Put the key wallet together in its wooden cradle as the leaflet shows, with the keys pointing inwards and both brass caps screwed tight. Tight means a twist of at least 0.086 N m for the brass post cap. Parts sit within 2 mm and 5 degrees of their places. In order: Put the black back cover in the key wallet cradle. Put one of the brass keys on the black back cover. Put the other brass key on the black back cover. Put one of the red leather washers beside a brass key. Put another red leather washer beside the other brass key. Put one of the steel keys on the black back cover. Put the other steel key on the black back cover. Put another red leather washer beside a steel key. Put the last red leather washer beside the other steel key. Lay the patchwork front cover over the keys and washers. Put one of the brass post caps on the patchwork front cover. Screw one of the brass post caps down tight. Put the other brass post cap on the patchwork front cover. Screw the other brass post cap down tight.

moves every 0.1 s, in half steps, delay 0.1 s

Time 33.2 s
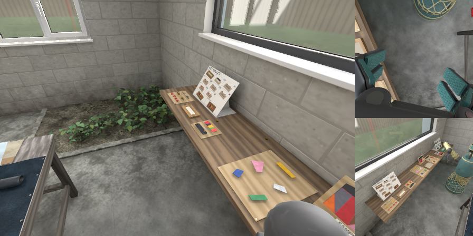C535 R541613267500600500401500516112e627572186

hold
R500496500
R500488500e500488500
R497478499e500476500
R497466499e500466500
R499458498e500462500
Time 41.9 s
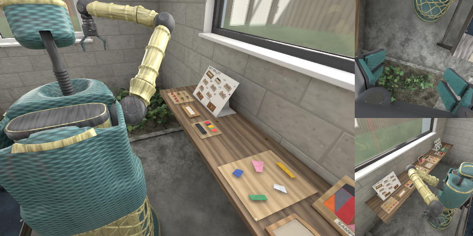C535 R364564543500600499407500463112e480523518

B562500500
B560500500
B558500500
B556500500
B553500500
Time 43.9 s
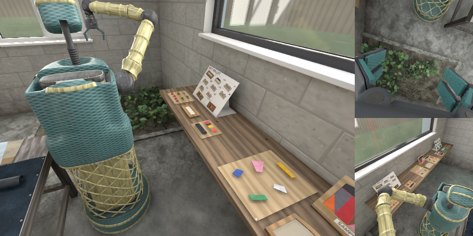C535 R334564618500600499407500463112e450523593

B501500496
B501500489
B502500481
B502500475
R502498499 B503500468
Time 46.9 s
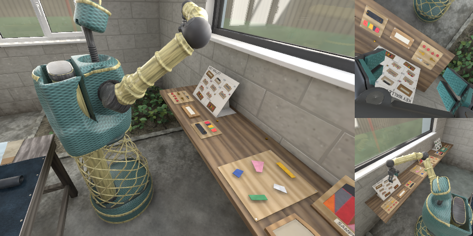C535 R519563549499600500444500583112e519523430

R499500503 B504499460
B504500466
B503500473
R499500503 B502500479
B501500486
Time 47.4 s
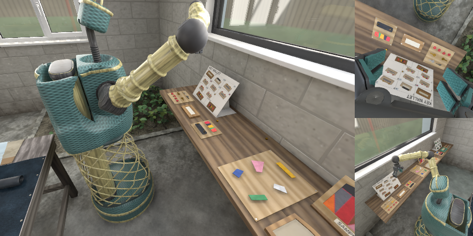C535 R528563532499600500455500589112e513523415

R497500504 B500500493
hold
hold
hold
hold
R501500493500500500495
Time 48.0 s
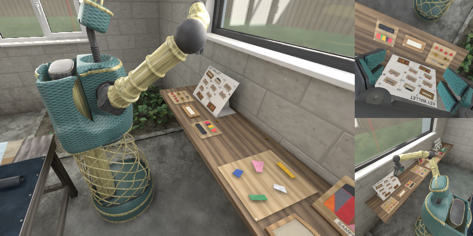C535 R528564531499600500456500590112e513523413

R504502486
R509512475500502500500
R513526465
R515546457500502500500
R517562452
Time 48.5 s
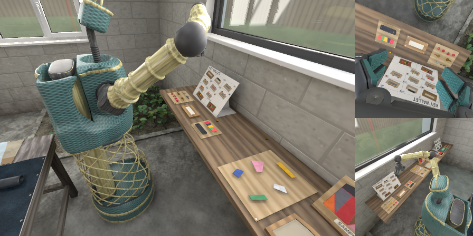C535 R530568524499600500457500590107e514527405

R516576450500502500500
R516584450
R517588449500502500500
R516590450500502500500
R516588450500502500500
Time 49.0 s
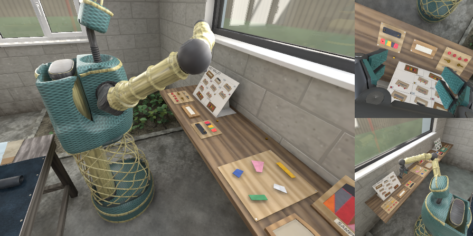C535 R535590510499600500458499591107e516540390

R517588452499502498500
R517588452499502498500
R516588450500502500500
R517590449500504500500
R517588449
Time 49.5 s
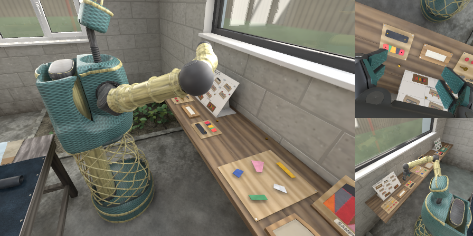C535 R539615496500600501460499592107e517553377

R517588452
R517588452500502500500
R516588450
R516588450497502499500
R515588457499502498500
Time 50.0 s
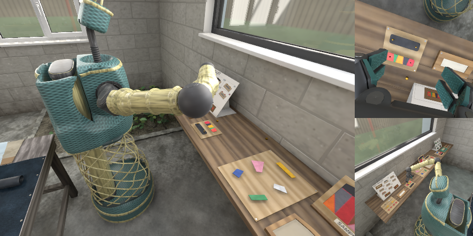C535 R544640482499600501462499593107e516567366

R513586465499502498500
R509578475
R505564484
R502546492
R499530498
